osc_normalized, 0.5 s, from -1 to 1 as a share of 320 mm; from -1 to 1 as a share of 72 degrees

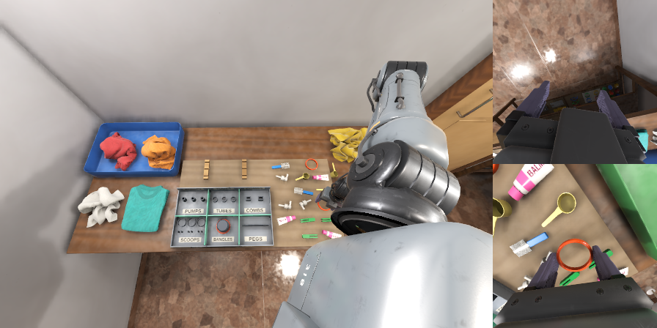R -28 -413 69, 0 0 -100, -100 0 0, 65. L 300 400 179, 0 0 -100, 100 0 0, 94. Base. Camera 190 -54 930, 21 -38 -90, -87 -48 0

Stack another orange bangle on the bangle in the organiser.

[0.317, 0.272, 0.069, -0.001, -0.001, 0.018, -0.27, 0.000, 0.000, 0.000, 0.000, 0.000, 0.000, -1.00, 0.000, 0.000, 0.000]
